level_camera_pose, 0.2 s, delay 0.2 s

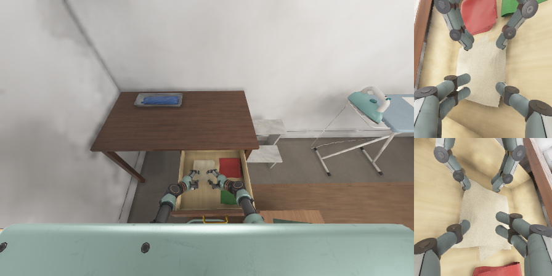R 17 871 304, -64 58 50, -1 -66 75, 38, tips 0 -28 145, 12 27 146, -12 27 147. L -64 870 301, 46 67 58, 1 65 -76, 38, tips 0 28 146, 12 -27 147, -12 -27 147. Base. Head 0 55. Camera 1600, 0 82 57, 100 0 0
R504718326436558550499434575038t500500500i500500500m500500500 L484717325546567558501565424038t500500500i500500500m500500500 B500500500 E500500

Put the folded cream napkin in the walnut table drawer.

R506711322435558549499434575038 L484710321549566558501565424038i500499500m500499500
